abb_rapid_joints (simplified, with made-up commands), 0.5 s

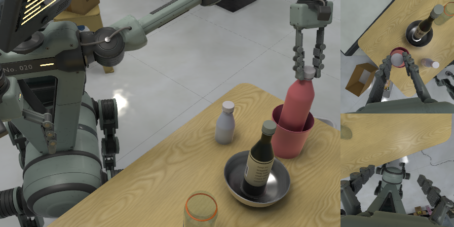R joints 134 15 -102 81 -48 98 -115, 481 11 1053, 0 0 -100, 0 -100 0, 116. L joints 53 114 -30 78 111 -96 -23, 342 685 1032, 41 -1 -91, -1 -100 1, 32. Torso joints 243. Camera 968 192 1573, -71 16 -69, 22 97 0
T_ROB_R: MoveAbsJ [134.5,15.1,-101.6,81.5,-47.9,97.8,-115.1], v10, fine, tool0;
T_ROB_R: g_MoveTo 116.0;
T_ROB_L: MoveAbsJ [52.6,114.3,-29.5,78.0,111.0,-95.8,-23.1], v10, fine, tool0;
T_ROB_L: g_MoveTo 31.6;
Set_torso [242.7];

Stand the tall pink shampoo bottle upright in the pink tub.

T_ROB_L: MoveAbsJ [54.6,114.4,-32.6,79.2,110.8,-94.6,-23.2], v30, fine, tool0;
T_ROB_L: g_MoveTo 69.7;
